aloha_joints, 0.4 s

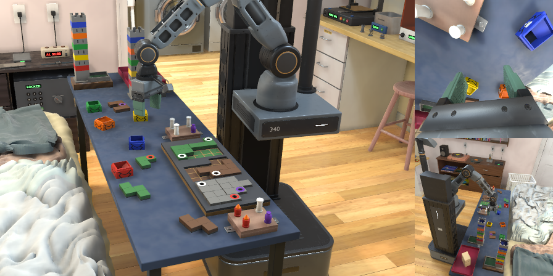R joints 90 30 105 0 45 47, 59 -453 83, 0 0 -100, 68 -73 0, 72. Torso joints 358. Base. Camera 1619 -698 707, -87 25 -42, 26 96 3
[1.574, 0.528, 1.824, 0.007, 0.790, 0.817, 0.76, 0.358, 0.000, 0.000, 0.000]

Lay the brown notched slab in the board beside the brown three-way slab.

[1.811, 0.696, 1.583, -0.003, 0.861, 0.896, 0.76, 0.358, 0.000, 0.000, 0.000]
